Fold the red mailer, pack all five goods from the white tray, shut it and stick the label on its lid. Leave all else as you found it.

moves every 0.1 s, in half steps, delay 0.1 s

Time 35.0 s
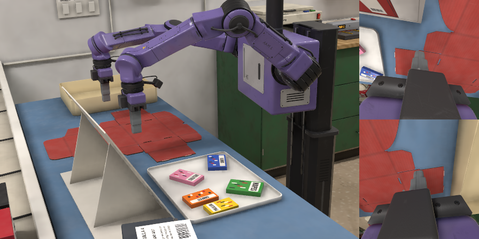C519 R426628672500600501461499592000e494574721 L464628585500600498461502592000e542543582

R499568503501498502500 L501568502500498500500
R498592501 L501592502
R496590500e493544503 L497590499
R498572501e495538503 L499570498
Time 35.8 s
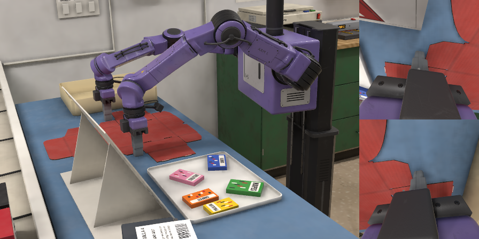C519 R426648672498600502460498592000e492583722 L463648585501600498460502592000e535551582

R506506484 L493506519
hold
R504502489497500499500 L495502509503500501500
R503484492491500495500 L497486508511500504500
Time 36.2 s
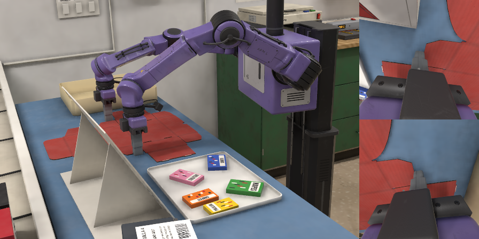C519 R427648670498600502460497592000e492583721 L463648587501600498460503592000e534551583

R506464488483500493500 L494466512517500507500e521486466
R508448480477500489500 L492448520525500510500
R511448477475500490500 L492446521525500510500
R502474499486500493500 L503472501516500506500
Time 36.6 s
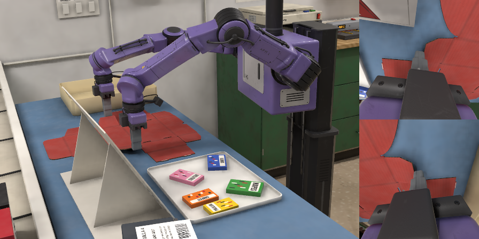C519 R427643669502600495461506592000e493581723 L462644588498600506461494592000e538549578

R488506526500498500500 L514506473499500498500
R486532531512500506500 L512532470488500494500
R493542514517500507500 L505540487483500493500
R501538497514500507500 L499538503484500494500
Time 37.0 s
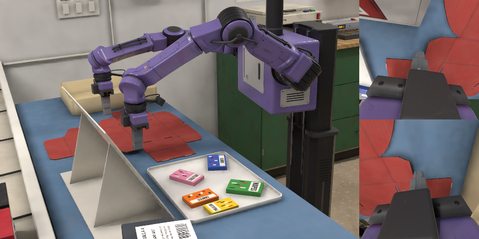C519 R426643672503600493460507592000e493581724 L463643585497600508461492592000e540548575

R505528491512500506500 L497528508488500494500
R504516489504500503500 L496516511497500499500
R506502488495500498500e499510503 L496504511506500504500
R507484486475500490500e501512521 L495484513525498510500
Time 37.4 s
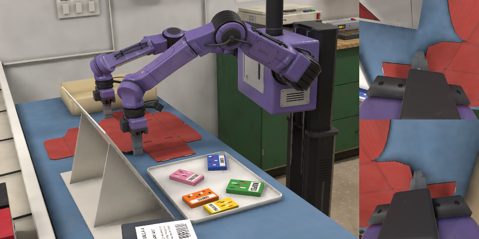C519 R427648670500600499460501592000e493582722 L463648586500600502460498592000e536551580

R507468486458500482500e500514533 L493470517542500518500
R509458478447500477500e499520531 L490458525553500523500
R515456466447500477500 L487456533553500523500
R519458456458500482500 L482456542541500516500
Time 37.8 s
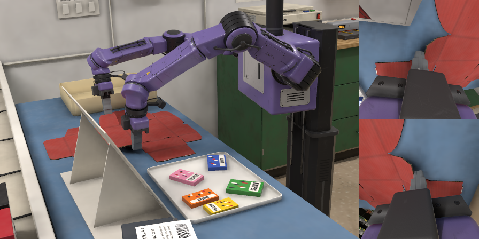C519 R428642667512595472462530588000e493585726 L461642590488595528462469587000e541551569

R523464445478500491500 L478462551522500509500
R525478437495500498500 L472476562504500503500
R530494433508500503500 L469492570492500497500
R531514434517500507500 L471514569483500493500
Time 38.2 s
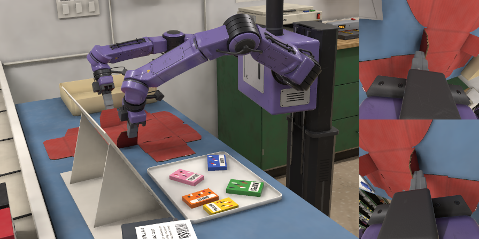C519 R433636656517590460464543583000e493585727 L457636600483590540464457583000e543552565

R527530441522500509500 L474532561480500490500
R521546450525500510500 L479548550475500490500
R515552462526500512500e502506453 L484554536475500490500
R509542478520500508500e501510464 L490542520479500492500
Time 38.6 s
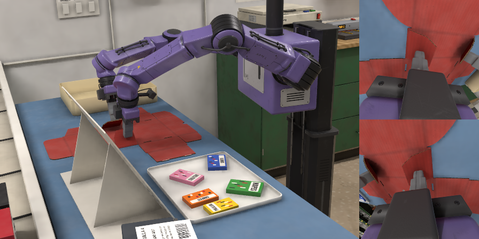C519 R437642646511596474462528588000e493583718 L452642611489596527462471588000e534554580

R504516494512500506500 L496516506487500495500
R495464513506500504500 L506464488492500497500
R494420529508498503500 L517422474492500497500
R506398550514500507500 L542400467486500493500
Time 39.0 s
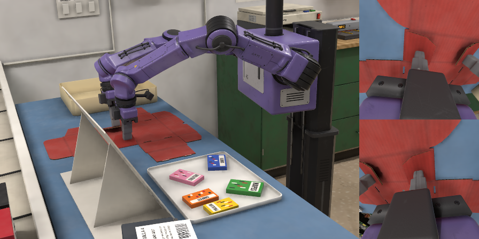C519 R437642645507598482461519590000e493582714 L452642612493598518461481590000e531556587

R528406569522500509500e511434557 L572406470478500491500e557422504
R550436587525500510500e515442583 L598434478475500490500
R566466597524500509500e522452598 L615464485477500489500
R576498599516500506500e528468611 L623498488485500492500
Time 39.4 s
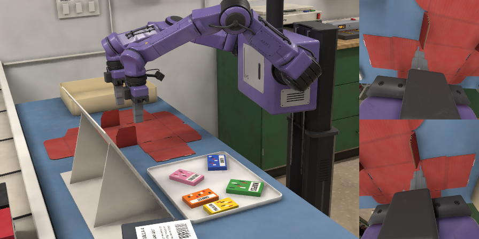C519 R443627659501600495460505592000e495571724 L466627607498600505460495592000e541541587

R580518597510500502500e532486613 L626518491
R580528595e536502613 L627528493496500497500
R582530594e543510608 L625528493
R583532596e550516605 L625530493
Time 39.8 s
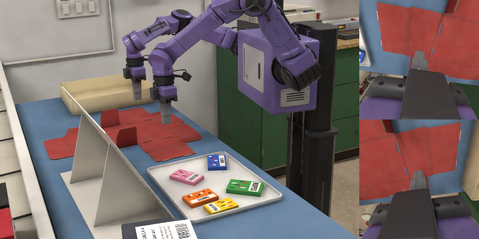C519 R458630677498600501460499592000e501567746 L489630605500600499460500592000e555529587

R578530589e552520595 L617528495
R553518559502500499500e537512560 L581518497
Re517508525
R504504505
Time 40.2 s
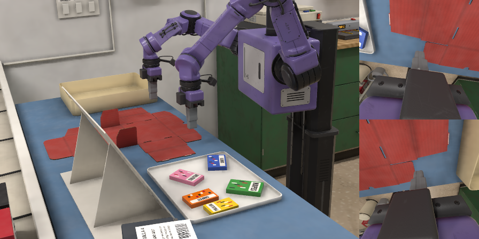C519 R471634691498600501460498592000e510570764 L508634604500600499460501592000e567524586

L499502498
R500502500 L500502500499500498500
hold
hold
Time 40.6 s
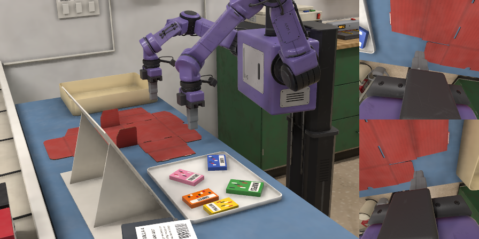C519 R471634691499600502460498592000e510570764 L508635604501600499460501592000e568524586

hold
hold
R497500504 L498500501
L501498502
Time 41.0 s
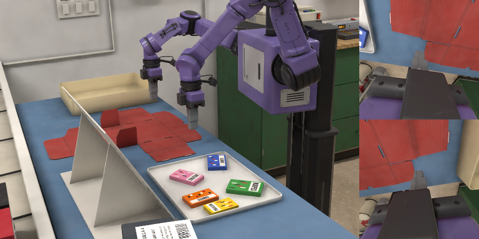C519 R471634691499600502460498592000e510570764 L508635604501600499460501592000e568524586

hold
hold
hold
R500522500 L500522500
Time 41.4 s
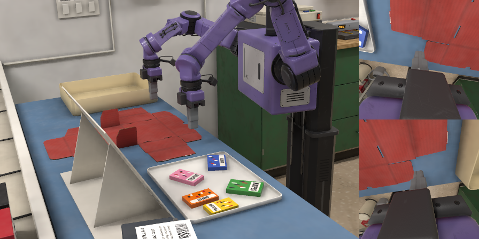C519 R470634692499600502460498592000e510570764 L508634604501600499460502592000e568524586

R502544499 L501546502
R502560499501500497500 L501560502
R499560498 L499560503
R499550498 L500550500
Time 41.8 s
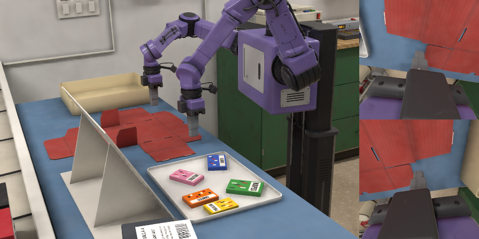C519 R470643692499600502460498592000e509572764 L508643605501600499460502592000e563525588

R501538497 L501538502
R504520494e495514498 L498520505
R507508488 L494506512
R508506485 L494506516
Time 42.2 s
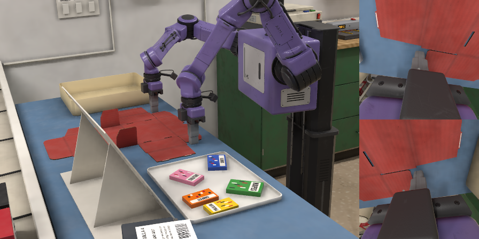C519 R471648691499600502460497592000e508575763 L508648605501600498460502592000e557528589

R507506486 L493506517
R504506489 L493506514
R503502492497500499500 L494502510
R503486492491500495500 L494486510508500503500
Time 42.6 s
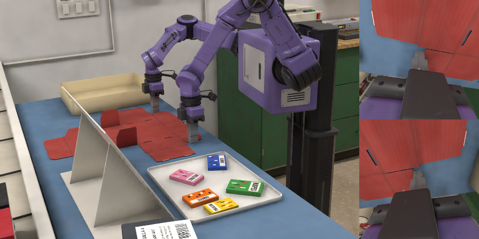C519 R471648689499600503460497592000e507575762 L508648606501600498460503592000e557528591

R504466489483500493500 L493466512517500507500
R508448480475500490500 L490448520526500512500
R514448478472500489500 L492448521528500511500
R504474500486500493500 L502474499516500506500
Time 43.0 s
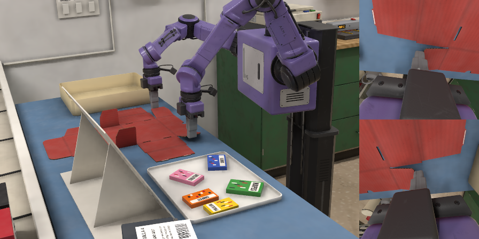C519 R471643689502600495461506592000e509574764 L507643607498600505460494592000e562527585

R490508525500500500500 L510506475500500500500
R483532530512500506500e499512503 L509532473488500494500
R492540515516500506500 L506542488483500493500
R502538499514500507500 L499538503484500494500
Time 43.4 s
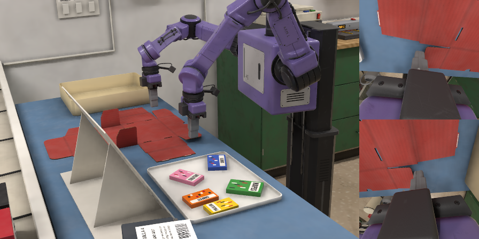C519 R471643691503600493461507592000e511575767 L508643605497600507460492592000e564526581

R505528491512500506500 L496528506489500496500
R506516488503500501500 L495514509497500499500
R507502486494500496500 L496502511506500504500e498506481
R507484486475500490500 L495486513525500510500e523506432
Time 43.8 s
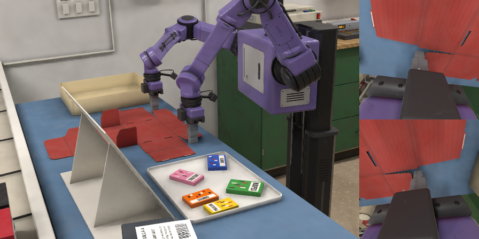C519 R471648690501600499460501592000e508575763 L507648606500600501460499592000e558528588

R507468486458500482500 L494470516542500518500e546512387
R511458477447500477500 L489458523553500523500e561528362
R515456466447500477500 L486454531553500523500e558544366
R519458456459500484500 L482456542542500518500e536538412
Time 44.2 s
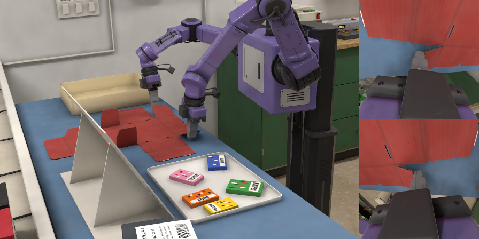C519 R472643687511597477462526589000e512579769 L506644609490597523462475589000e565530571

R522464448478500491500 L477462553524500509500e506516471
R526478439495500498500 L471476565505498502500e474492528
R530494433508500503500 L467494571492498497500
R530514433517500507500 L471514569483500493500
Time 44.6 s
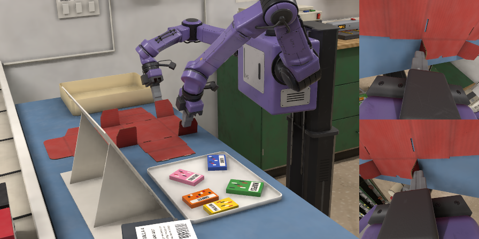C519 R477636676517590461464543583000e513579770 L501636620483590540464457583000e567534562

R526530439522500509500 L474530561480500490500
R521546450525500510500e459488437 L481546549475500490500
R516552464525498510500e464492438 L484552536475500490500
R510542480518498509500 L491542522481502493500
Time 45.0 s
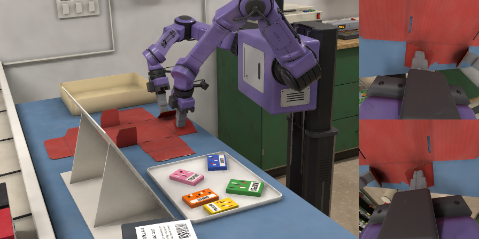C519 R482643665512596475462528588000e505575758 L497643631489596526461472588000e555531582

R504518494510500506500 L497516508489500496500
R498480505506500504500 L506464488493500499500
R493452514505500502500 L510420469492500497500
R489430519505500502500 L508396443486500493500
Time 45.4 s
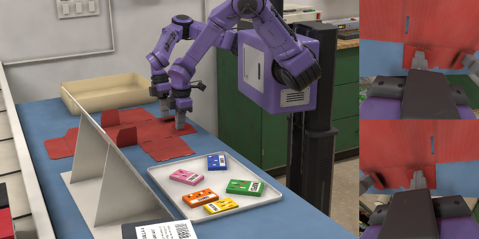C519 R482644664508598482461520590000e502573752 L497642631493598518461481590000e552531591

R487426515506500504500e512468503 L504402420480500490500
R477432498513500505500e500466476 L497432397475500490500
R464444480520500508500 L492464380477500489500
R453466462522500509500 L490498372485500492500e506506462
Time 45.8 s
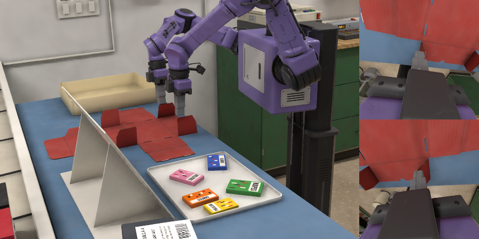C519 R479630666505599488460513591000e504567752 L497626616498600505460495592000e563525588

R449490453521500508500 L494520370491500495500e501514446
R447514454514500507500 L498532370
R447530459 L500532374
R445540464501500502500 L499532377497500499500
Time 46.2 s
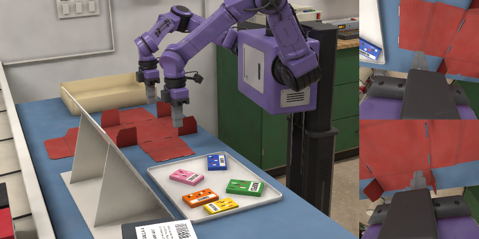C519 R469629657501600500460500592000e500562737 L496630591500600500460500592000e564527580

R449542467 L498530384
R467530478 L499522419
R486514489e493516490
hold
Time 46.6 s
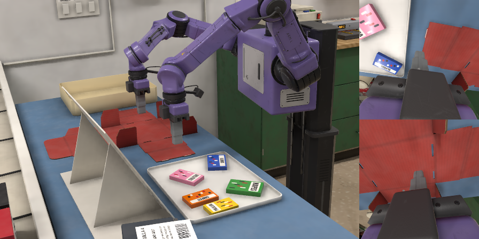C519 R461636652501600501460500592000e497566727 L495635573501600499460501592000e564531570

hold
hold
hold
hold
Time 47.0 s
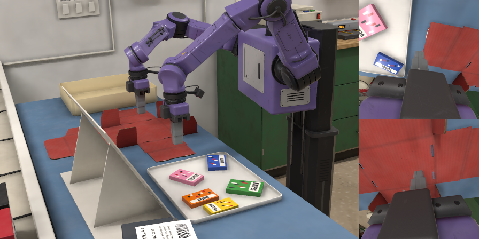C519 R461636652500600500460500592000e496567727 L496634573501600499460502592000e564531570

R501500497
hold
hold
hold
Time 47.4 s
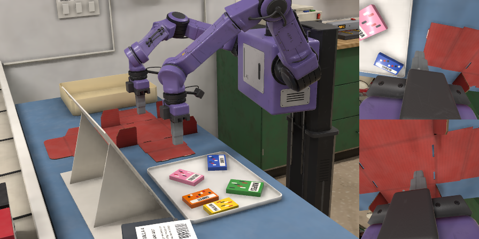C519 R461636652500600500460500592000e496567727 L496634573501600499460502592000e564531570

hold
R501538502501502502500 L496544497
R502570504 L496584497500502500500e455532490
R501570502500502500500 L496588497e454534491
R498544501 L497558499e471522494
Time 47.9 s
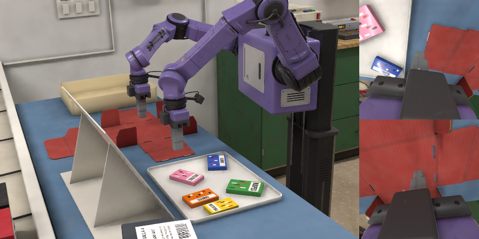C519 R462640652500600500461500592000e495569726 L495639573501600499460502592000e559534569

R502522499 L498524505e485508501
R504514500 L500506513e492502506
R502514499 L496506520e491502509
R500518500 L493506519e491502509
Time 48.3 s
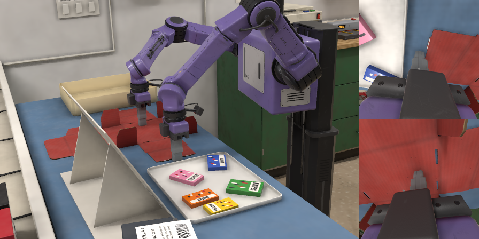C519 R461647652499600500461500592000e495572726 L495648573500600498461502592000e555536569

L494506516e494502505
L494502512
L493476517508500503500
L489448523516500506500
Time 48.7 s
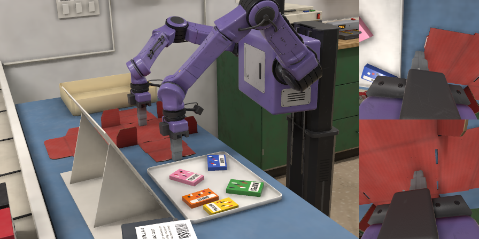C519 R461647652499600500461499592000e495572726 L494648574501600498461502592000e555536570

L481430540525500510500
L480438543528500511500
L495482504517500507500
L515530457500500500500e512514470
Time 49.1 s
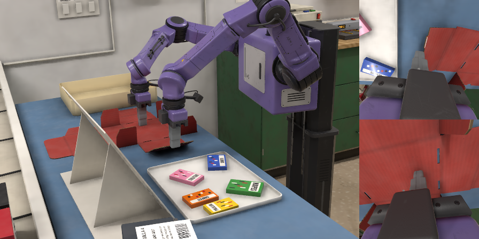C519 R461647652499600501461499592000e495572726 L493639578497600507461492592000e562534566

L517556452488500494500
R500518500 L508556474485500492500
L497544499486500493500
R500518500 L493532508487500495500
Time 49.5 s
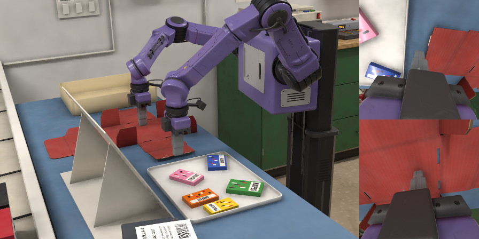C519 R461647652499600500461499592000e495572726 L495644573498600506461494592000e561536564

L493518512
L492508515
L492502515504500500500
L493498512511500504500
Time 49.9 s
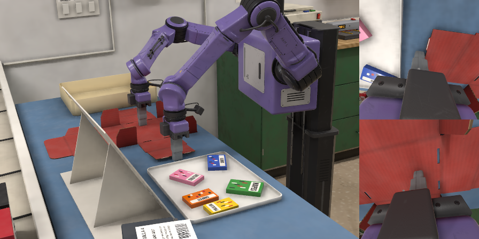C519 R461647652499600500461500592000e495572726 L494648575500600499461500592000e556537569

L491482513526500512500
L487462519542500518500
L483450530555500523500
L480450541555500523500
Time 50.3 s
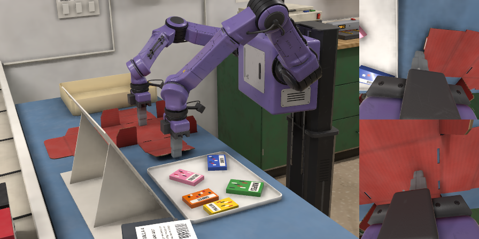C519 R461647652499600500461499592000e495572726 L494645577494599514461485591000e562538561

L473454555542500518500
L466462569525500510500
L460466583505500502500e472490525
L458468593494500496500
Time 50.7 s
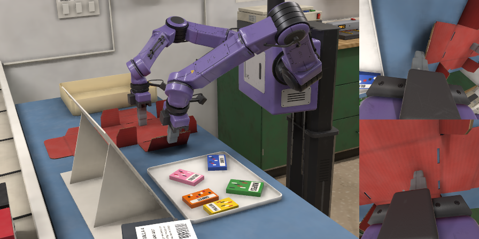C519 R461647652499600501461499592000e495572726 L490636586483590540465457583000e570544549

L452464605487500495500
L450468608483500493500
L453476602483500493500
L461492585483500493500
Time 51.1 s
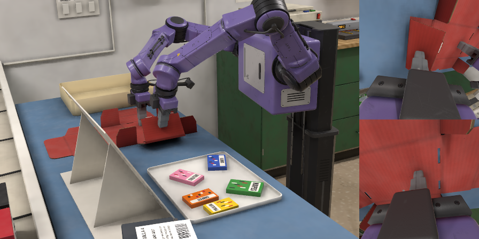C519 R461647652499600500461499592000e495572726 L483630601485593534464463586000e559537564

L479512548486500493500
L494526510489502496500
L510550466492502497500
L521572441491500495500
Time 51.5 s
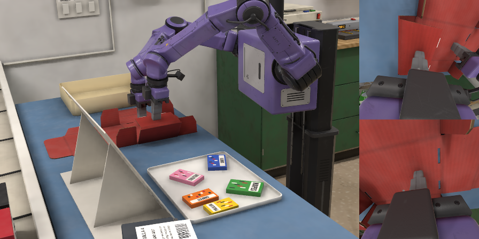C519 R461647652500600500461500592000e495572726 L477629615490597523462475589000e551535577

L519582447491500495500
L511572468491500495500
L504514485488500494500
L500452491486500493500e517478521
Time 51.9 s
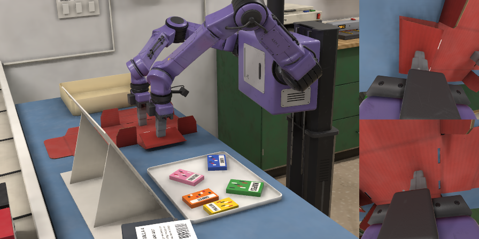C519 R461647652499600500461499592000e495572726 L481642607493598517462481591000e549538577

R500518500 L498402492484500494500e534462526
L500390491483504493500e539462526
L499394494484524494500e534470515
R500512500 L496408500486548498500
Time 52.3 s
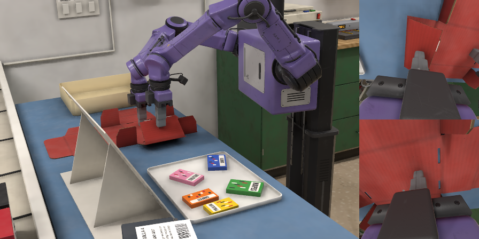C519 R461647652499600500461500592000e495572726 L482629605496600507462492592000e553532581

R496478506e502494510 L488436517491562500500
R493442519 L481464534496568500500
R480424543 L478486551498568501500
R472432571 L477496558499568503510
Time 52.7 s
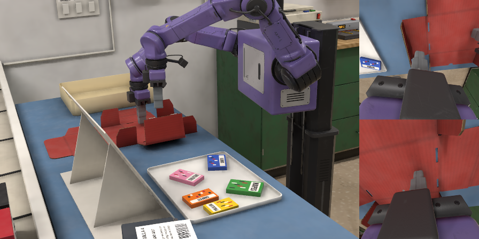C519 R461645653500600500461500592000e495570728 L481616607498600502491498600000e555531582

R465452590e515492564 L476504560502568504507
R460464597 L476514556502566504527
R458472598 L479532543502566504500
R458474598 L485546529502566504540
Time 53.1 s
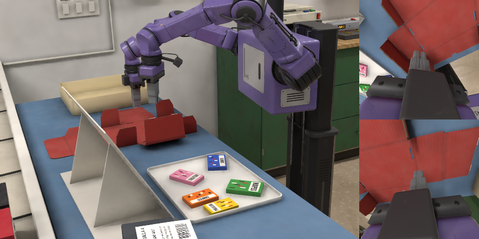C519 R455633668500600500461500592000e499567739 L475616619498600503541499591009e549536582

R459480599e519508553 L491562518502568504533e466544474
R459488599503500501500e517514550 L494572510502568504540
R457504600e514520544 L495580504502568504534
R460516592504500500500e513518536 L495578503502562504500
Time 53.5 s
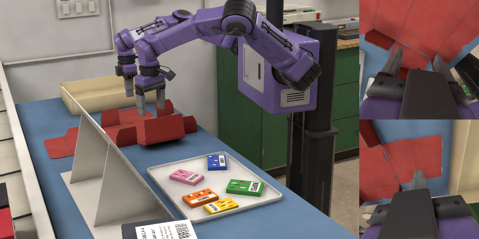C519 R448629685500600500461500592000e502568750 L473625623497600504573499568075e542544579

R475516563 L496552502502542504500
R489508528503500501500
hold
hold
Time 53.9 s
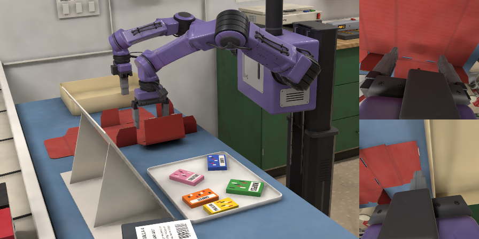C519 R441631700500600501461499592000e504571755 L472637624497600506592500538094e538550576

L502500499
R500500500
hold
R501498502 L500500500
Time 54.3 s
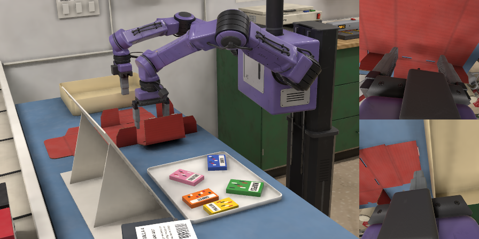C519 R441631700499600502461498592000e504570755 L472637623497600506592500539094e538550576

hold
hold
hold
L496532511
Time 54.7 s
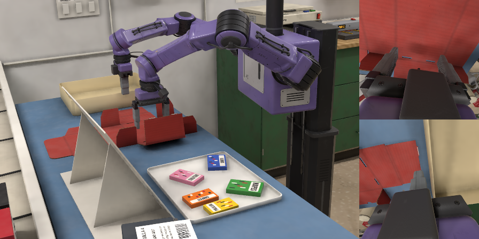C519 R441631700499600502461498592000e504570755 L472637623497600506592500539094e538550576

L495560518
L497562517
L497540508
L498520501500500500500
